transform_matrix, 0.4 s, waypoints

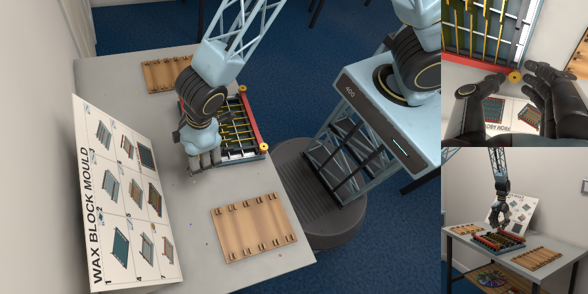R 636 -108 873, -1 0 -100, 2 100 0, 35, tips 0 -30 176, 30 28 178, 0 28 179, -30 27 178. Camera 836 243 1610, -32 -40 -86, -88 46 11
matrix: -1.000 0.017 -0.008 0.636 0.017 1.000 -0.003 -0.108 0.007 -0.003 -1.000 0.873; gripper: 0.035; thumb: 0.000 -0.030 0.176; index: 0.030 0.028 0.178; middle: 0.000 0.028 0.179; ring: -0.030 0.027 0.178

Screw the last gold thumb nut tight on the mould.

matrix: -1.000 0.025 -0.007 0.636 0.025 1.000 -0.002 -0.108 0.007 -0.002 -1.000 0.872; gripper: 0.026; thumb: 0.000 -0.025 0.176; index: 0.030 0.023 0.178; middle: 0.000 0.022 0.179; ring: -0.030 0.022 0.178
